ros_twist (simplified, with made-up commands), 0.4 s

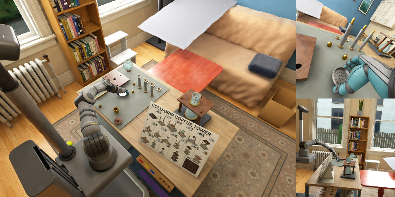R 503 393 26, 19 23 -95, 76 -66 0, 52, tips 12 4 105, 18 69 105, 3 68 105. Base. Camera -29 -431 1063, 46 47 -75, 70 -71 -1

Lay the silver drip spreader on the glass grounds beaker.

twist: {linear: {x: 0.000, y: 0.000, z: 0.002}, angular: {x: 0.00, y: 0.00, z: 0.00}}
gripper: {position: 0.035}
thumb: {thumb_x: 0.000, thumb_y: 0.010, thumb_z: 0.000}
index: {index_x: 0.000, index_y: -0.008, index_z: 0.000}
middle: {middle_x: 0.000, middle_y: -0.005, middle_z: 0.000}
cmd_vel: {linear: {x: 0.000, y: 0.000}, angular: {z: 0.000}}
